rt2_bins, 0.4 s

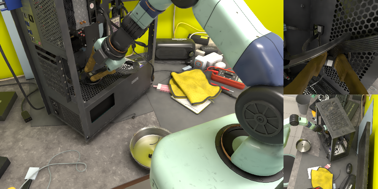R 490 182 184, 43 44 -79, -73 -34 -59, 17. Camera -61 265 564, 69 -32 -65, -39 -92 3

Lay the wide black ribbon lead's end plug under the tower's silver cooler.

0 120 129 127 125 129 131 255
